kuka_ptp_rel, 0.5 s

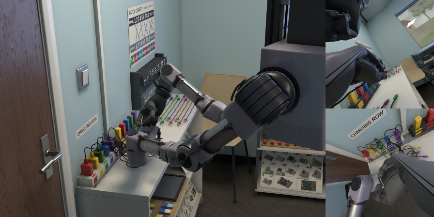R joints 44 -15 78 27 -106 55, 595 10 216, -42 78 -46, 75 1 -66, 9, tips 16 29 108, 22 63 109, 5 43 74, -11 40 66, -27 38 59. L joints 40 -13 45 86 -58 -94, 643 -122 100, 29 -77 -57, -26 51 -82, 0, tips 21 -39 125, 21 -53 120, 5 -34 76, -11 -33 67, -26 -33 61. Torso joints 457. Base. Camera -327 1071 785, 58 -74 -34, -79 -61 -3

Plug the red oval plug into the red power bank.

R: PTP_REL {A1 -0.35, A2 -0.45, A3 0.28, A4 -0.29, A5 0.04, A6 0.10}
R: GRIP(9.9)
L: PTP_REL {A1 -1.00, A2 0.18, A3 1.74, A4 -0.70, A5 -0.32, A6 1.00}
SET_base({forward 32.1, left -70.6, turn_left 1.41})
